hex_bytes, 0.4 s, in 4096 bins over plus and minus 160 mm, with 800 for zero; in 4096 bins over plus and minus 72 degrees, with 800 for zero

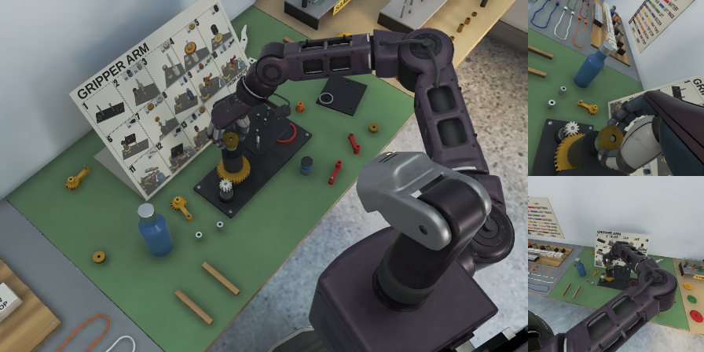R -70 850 619, 1 100 0, -95 1 -31, 28, tips 13 19 104, 20 59 105, 6 61 106, -8 34 53, -18 33 48. Base. Camera 1022, 0 85 53, 100 0 0

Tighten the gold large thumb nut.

7FF7FF800807807B38D578008008008027F37F77F77E87F38018007EF7FE8007DD800800800
